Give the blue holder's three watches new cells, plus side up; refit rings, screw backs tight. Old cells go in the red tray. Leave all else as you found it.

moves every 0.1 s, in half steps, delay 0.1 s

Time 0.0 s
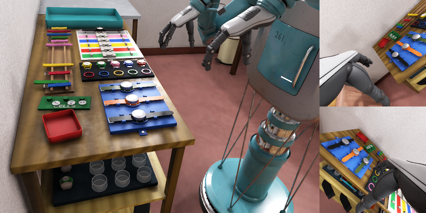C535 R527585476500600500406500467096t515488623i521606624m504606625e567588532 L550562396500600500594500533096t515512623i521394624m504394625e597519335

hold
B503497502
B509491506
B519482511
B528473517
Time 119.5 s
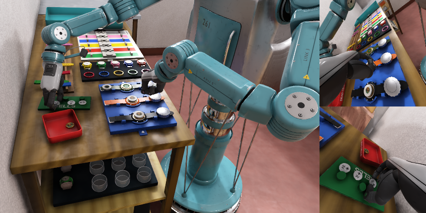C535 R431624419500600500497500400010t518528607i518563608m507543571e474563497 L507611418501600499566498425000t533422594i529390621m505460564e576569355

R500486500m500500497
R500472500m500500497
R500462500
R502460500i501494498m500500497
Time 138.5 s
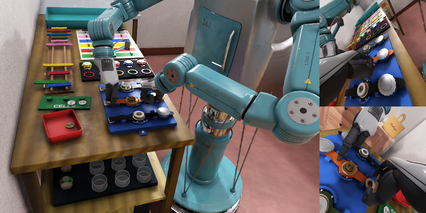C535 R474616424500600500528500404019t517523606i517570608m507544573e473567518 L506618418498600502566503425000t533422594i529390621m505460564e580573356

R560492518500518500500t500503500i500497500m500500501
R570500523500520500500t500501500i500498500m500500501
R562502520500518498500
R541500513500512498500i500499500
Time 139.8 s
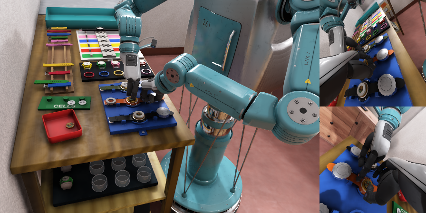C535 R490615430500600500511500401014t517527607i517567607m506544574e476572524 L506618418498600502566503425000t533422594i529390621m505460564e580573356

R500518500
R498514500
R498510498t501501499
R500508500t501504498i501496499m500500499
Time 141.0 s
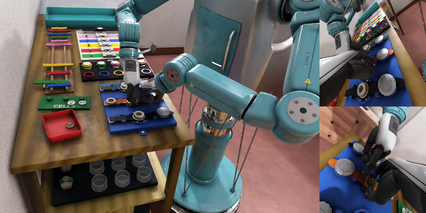C535 R490620430500600500511500401009t518530606i518564607m506544570e477574525 L506618418498600502566503425000t533422594i529390621m505460564e580573356

R499496496524500503500t501514493m500500497
R499496496522500503500t501515492m500500497
R498496498514500502500
R500496498m500501497
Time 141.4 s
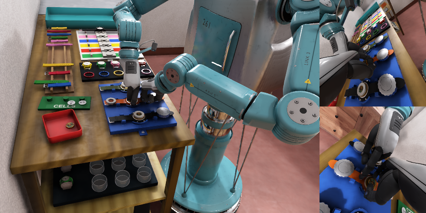C535 R490619430499599515511515402009t518530607i518564607m506544566e475572517 L506618418498600502566503425000t533422594i529390621m505460564e580573356

R500494500500500500500
R500490500496500499500
R498488500492500499500
R498486500488500498500
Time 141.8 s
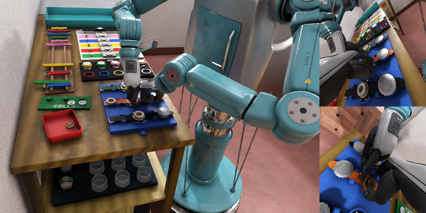C535 R490617430498599516511516402009t518530607i518564607m506545563e475571516 L506618418498600502566503425000t533422594i529390621m505460564e580573356

R487492490490498501500
R473498478493494505500
R454500464493490509500 Li498513504
R440500452492488513500
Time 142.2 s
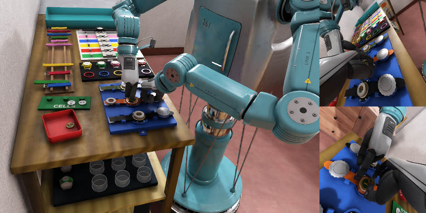C535 R487616427496600509514509401009t518530607i518564607m506545563e474570516 L506618418498600502566503425000t533422594i529390621m505460564e580573356

R431500443490486517500
R425502438490484517500
R423502438490484517500
R423502438489484519500
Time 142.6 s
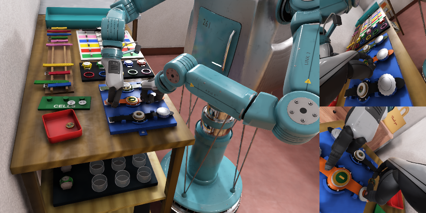C535 R472616414485599501523505403009t518530607i518564607m506545563e474567507 L506618418498600502566503425000t533422594i529390621m505460564e580573356

R423500438489484519500
R423502438489484519500
R427502442490484517500
R434502449490486515500
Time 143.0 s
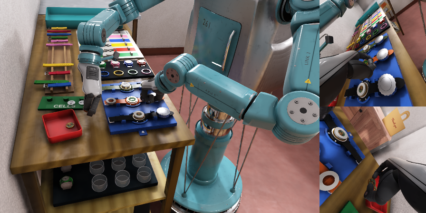C535 R455616401473596492534502406009t518530607i518564607m506545563e475564494 L506618418498600502566503425000t533422594i529390621m505460564e580573356

R449502461492490513500
R465502473495494509500
R482502486
hold
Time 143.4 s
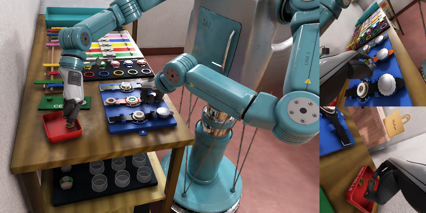C535 R446616394467593485540500408009t518530607i518564607m506545563e477562487 L506618418498600502566503425000t533422594i529390621m505460564e580573356

hold
R500500500 Li499514504
hold
R498506500 L504514497
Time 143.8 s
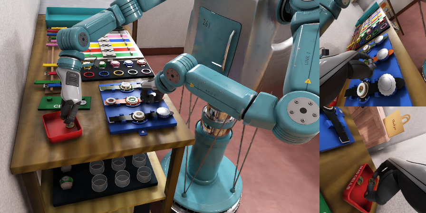C535 R445616394466593485540500408009t518530607i518564607m506545563e478561486 L506618418498600502566503425000t533422594i529390621m505460564e580573356

R494512497500498500500 L502506498
R493520495 L500494498
R491526495 L500482498
R493526495 L503474494i499510502
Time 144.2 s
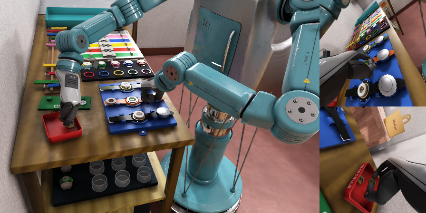C535 R444618393466593485541500409009t518530607i518564607m506545563e479562484 L506617418500600501566501425000t533422594i529395623m505460564e579572356

R494518497 L504468488i500498500
Rt500508496i501493497 L510474469i501491498
R498502500t500499500i500499500 L519486446i501490497
R502494500i500501500 L523494430i501492497
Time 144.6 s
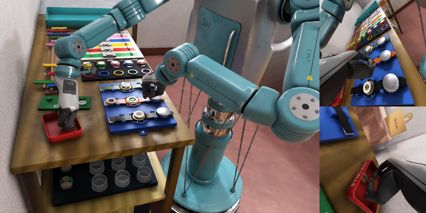C535 R443622393466593485541500409010t518530607i518564607m506545563e481562481 L508611413501600499566498425000t533422594i528397624m505460564e581568352

R507480505t500498500i500502500 L526498425i500494498
R506476515500504498500t500499500i500501500 L523498434
R503484525501512492500t500497500i500503500m500499505e477496537 L516500452
R498494534502520486500m500498507 L510500473
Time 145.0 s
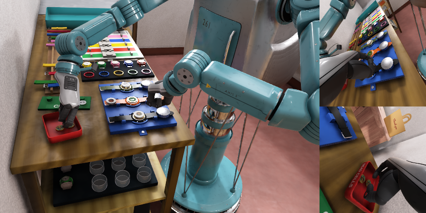C535 R444618394467593486539500408012t518529607i518565608m506545563e477562487 L513611399501600499566498425000t533422594i529390622m505460564e591563348

R494498546503526480500m500498508 L504500488
R493502554505528478500m500500506
R493502556505528478500m500501504 L498500500
R491502553503530478500t499500499
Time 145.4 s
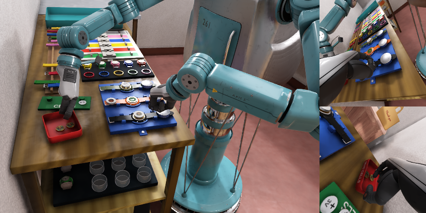C535 R443618404477597493521498402014t518526607i518568608m506543572e474563497 L514611397501600499566498425000t533422594i529390621m505460564e592562347

R491502555503530478500
R491502555503528478500m500500501
R491502551505528478500
R495502542504524482500
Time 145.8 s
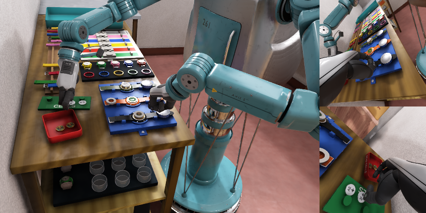C535 R442618415490599498502498400014t517527606i518568608m506544574e472564505 L513610397501600499566498425000t533422594i529390621m505460564e592562347

R496502532502516488500
R498500518501508494500
R499500508501504496500
hold
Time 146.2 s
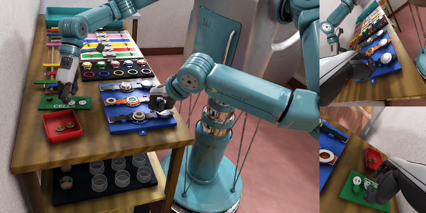C535 R442618422500600500489500401014t517527606i518568608m506544574e472565511 L513610397501600499566498425000t533422594i529390621m505460564e591562347

hold
hold
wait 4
R500508500
R500516500
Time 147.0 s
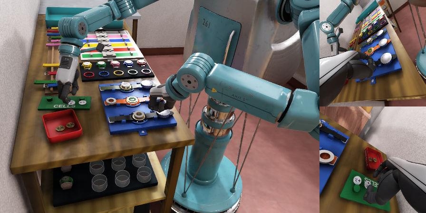C535 R442618422500600500489500401014t517527606i518568608m506544574e472565511 L513611397501600499566498425000t533422594i529390621m505460564e591562347

R500524500
R500526500
R500522500
R500512500
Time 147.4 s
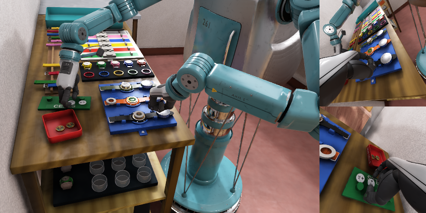C535 R442623422500600500489500401014t517527606i518568608m506544574e473566510 L513611397501600499566498425000t533422594i529390621m505460564e591563347

hold
hold
Rt501502500i500497500
Rt501504500i500495500
hold
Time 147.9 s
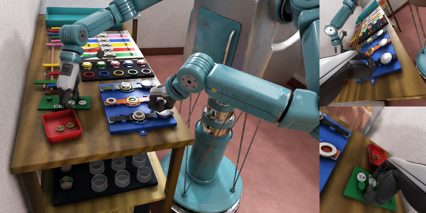C535 R442624422500600500489500401013t517527606i518566608m506544574e473567510 L513611397501600499566498425000t533422594i529390621m505460564e591562347

Rt500503500i500495500
Rt499499500i500499500
Rt500501499i501497498m500500498
R500502500t500503498i501496497m500500497
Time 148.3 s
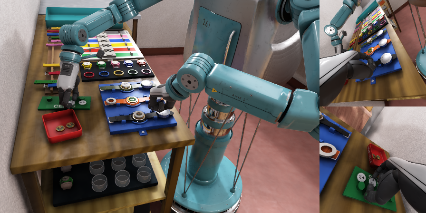C535 R442624422500600500489500401010t517529606i518564608m506544574e473567510 L513611397501600499566498425000t533422594i529390621m505460564e591562347

Ri500497498m500500497
R502498500t500504499i500495499m500500497
R502488500m500500497
R500474500m500500497
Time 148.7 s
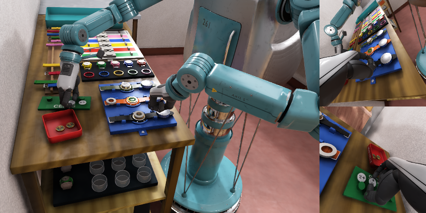C535 R442624422500600500489500401010t517529606i518564608m506544570e473567510 L513611397501600499566498425000t533422594i529390621m505460564e591563347

R498462500
R502458500m500500497
R518466502500498500500
R537478507500494500500m500500497e493492523
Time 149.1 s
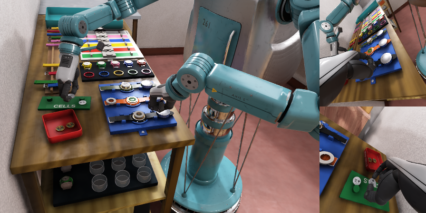C535 R442616422500600500489500401010t517529607i518563608m506544567e471565511 L513611397501600499566498425000t533422594i529390621m505460564e591562347

R563492510500490500500
R583498513500488500500m500501498
R597502515500488500500
R601502515500488500500
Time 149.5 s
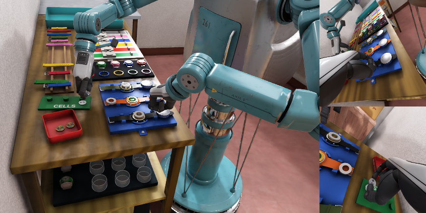C535 R457614424500600500496500400010t517529607i518563608m506544564e471565517 L513611397501600499566498425000t533422594i529390621m505460564e591563347

R601504517500486498500
R601504517500486498500
R595504516502486500500
R587502513502488500500
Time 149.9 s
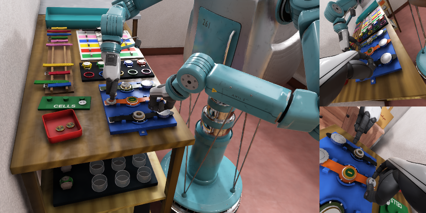C535 R478615428500600500505500400010t517529607i518563608m506545564e473568523 L513611397501600499566498425000t533422594i529390621m505460564e591563347

R565502509500490498500
R544502506
R522500503
R508500501500498500500
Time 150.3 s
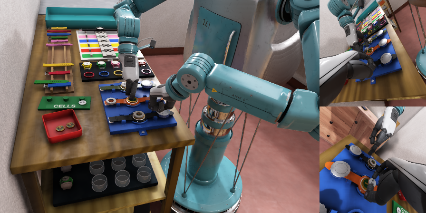C535 R490615429500600500511500401010t517529607i518563608m506545564e475571524 L513611397501600499566498425000t533422594i529390621m505460564e591563347

hold
hold
hold
R500504500
R500510502
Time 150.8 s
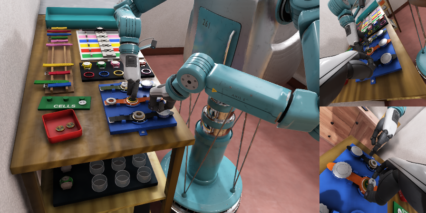C535 R490615429500600500511500401010t517529607i518563608m506545564e475572524 L513611397501600499566498425000t533422594i529390621m505460564e591563347

R502516502
R500516500
R500512500
R500508500i501497498m500500499
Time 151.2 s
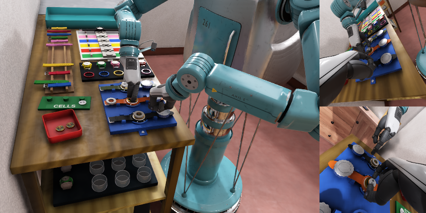C535 R491618429500600500512500401010t517529607i518563608m506545564e476573525 L513611397501600499566498425000t533422594i529390621m505460564e591563347

Rt500501499i500499499
R500502500t500499500i500501500m500500501
Rt500498500i500501500m500500501
Rt500497500i500502500
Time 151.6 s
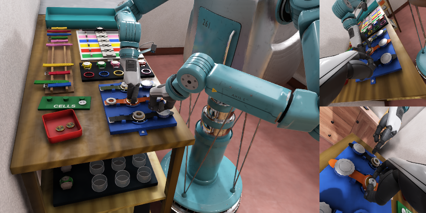C535 R491619430500600500512500401011t517529607i518564608m506545564e476573525 L513611397501600499566498425000t533422594i529390621m505460564e591563347

Rt500499500i500503500m500500501
R500498500m500499505
R500492498i500501500m500500506
R498486498t500503500i500496500m500499509e493488495
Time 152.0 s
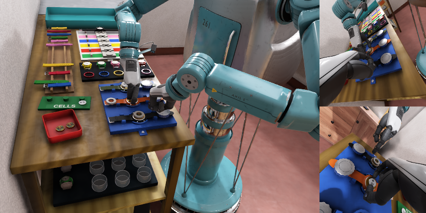C535 R491619430500600500512500401013t517527607i518567608m506544565e476573525 L513611397501600499566498425000t533422594i529390621m505460564e591563347

R496488497t500505500i500495500
R496494499i500495500
Ri501494500
R498500500t500502500i501494500
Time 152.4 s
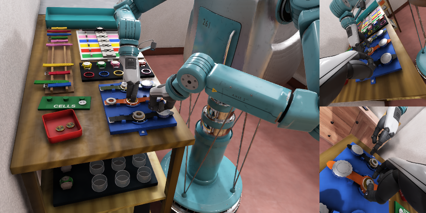C535 R490617429500600500511500401007t517531607i518563608m506543574e475571524 L513611397501600499566498425000t533422594i529390621m505460564e591562347

R500502500
R500504500t500502500
R500508500t500503500
R500510500t500503500
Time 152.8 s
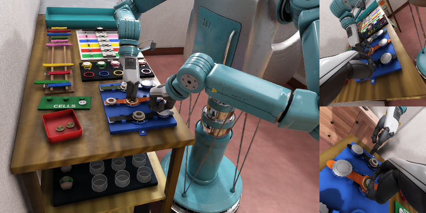C535 R490617429500600500511500401002t517533607i519557608m506543574e475571524 L513611397501600499566498425000t533422594i529390621m505460564e591562348

R500516500
R502520502t500501498i500497498m500500499
R505518505t501502498i501496498m500500497
R507518505
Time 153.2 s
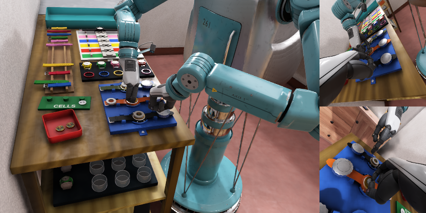C535 R490619429500600499512499401000t517537606i519555607m506543574e476572524 L513610397501600499566498425000t533422594i529390621m505460564e591562348

R504516501m500500497
R497514496m500500497
R490514501
R487514508t500500501i499501502m500500497 L498500500
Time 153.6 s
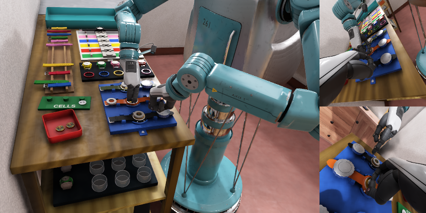C535 R490620428500600499512499401000t518539603i520551604m506543570e476573524 L514611397501600499566498425000t533422594i529390621m505460564e591562348

R492514515
R500514516m500500497
R503516510m500500497
R502520502m500500497
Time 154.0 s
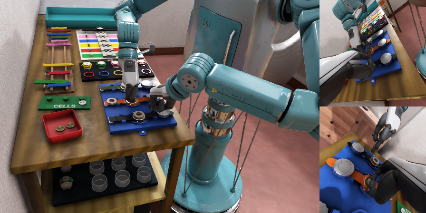C535 R490620429500600499512499401000t518539604i520552604m506543567e476572525 L513611397501600499566498425000t533422594i529390621m505460564e591563348

R502522500t500500501m500501498
R502524502m500501498
R501520504
R501514504
R502504502
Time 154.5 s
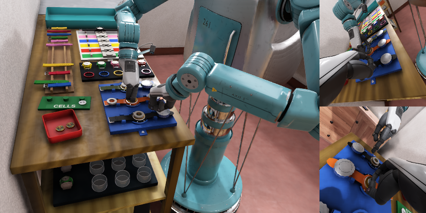C535 R490620429500600499511499401000t518538603i520551604m507544563e476573525 L513610397501600498566498425000t533422594i529390621m505460564e591563348

R502494500
R500482498m500501500
R496472497i499501501
R481476493500494500500t500496502i499505501m500500502
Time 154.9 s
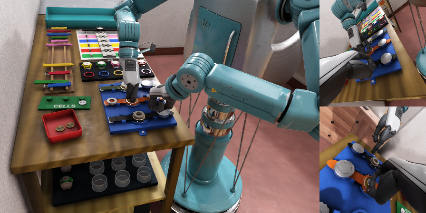C535 R490618429500600500511500401000t518538605i519552606m507544563e476572524 L513611397501600499566498425000t533422594i529390621m505460564e591563348

R459486487500488500500t499490501i498513501m500499507
R440494480500482500500t499486502i498518501m500500507
R430500477500480500500t499489500i498514501m500500504
R442502480500482500500t500492501m500500505
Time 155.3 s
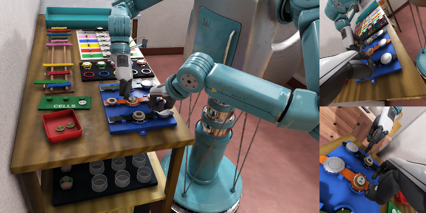C535 R483615427500600500519500402009t517530606i518564607m507544569e473568521 L513610397501600499566498425000t533422594i529390621m505460564e591562348

R459502487500488500500t500496500m500499505
R479502493
hold
R500500500
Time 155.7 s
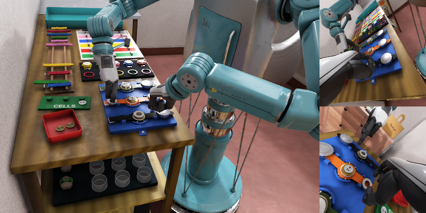C535 R473615424500600500528500404020t517522606i517572608m507544574e472566517 L513610397501600499566498425000t533422594i529390621m505460564e591562348

hold
hold
R504506503
R508514503
R506520503500498500500
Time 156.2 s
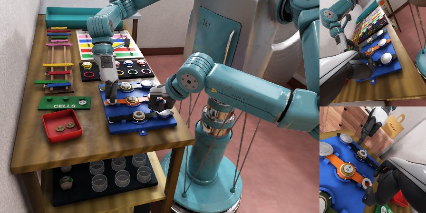C535 R474616424500600500528500404020t517522606i517572608m507543574e472566517 L513610397501600499566498425000t533422594i529390621m505460564e591563348

R502522500
R500516500
R500510500
hold
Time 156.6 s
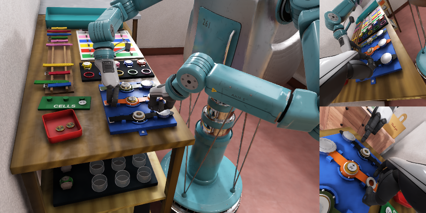C535 R474619424500600500529500404020t517522606i517572608m507543574e473568517 L513611397501600499566498425000t533422594i529390621m505460564e591563348

hold
Rt500503500i500497500
Rt501505500i501495500
Ri501495500
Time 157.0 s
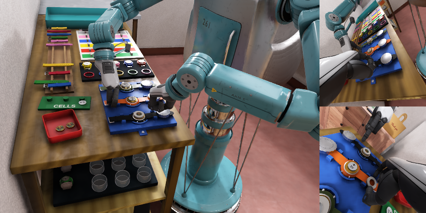C535 R474620424500600500529500404018t517523606i517570608m507543574e473568517 L513610397501600499566498425000t533422594i529390621m505460564e591563348

Rt500503500i500496500
Rt499498499i500499499
Rt499501499i500497498m500500498
Rt500504498i501495497m500500497
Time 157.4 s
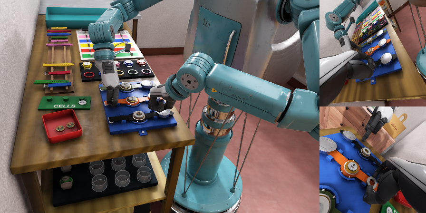C535 R474620424500600500529500404016t517524606i517567608m507543574e473568517 L513611397501600499566498425000t533422594i529390621m505460564e591563348

Ri501495498m500500497
R500498500t501506498i501494498m500500497
R500486500m500500497
R502474500500502500500m500500497
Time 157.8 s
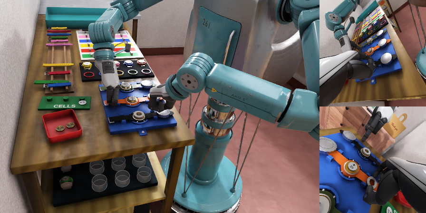C535 R474619424500600500529500404015t517525607i517567608m507544570e473567517 L513611397501600499566498425000t533422594i529390621m505460564e591563348

R516472504500506500500m500500497
R533480510500510500500
R556490519500516500500m500500497
R570498523500522500500
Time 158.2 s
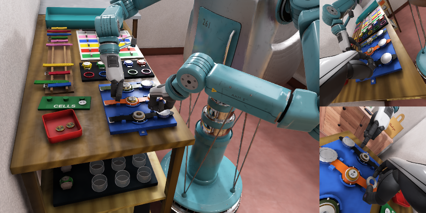C535 R479614426500600500523500403015t518525607i517567608m507544567e472567519 L513611397501600499566498425000t533422594i529390621m505460564e591563348

R562502520500518500500m500500497e507514521
R543502514500514500500e504508513 Le501494496
R521500507
Rm500501499
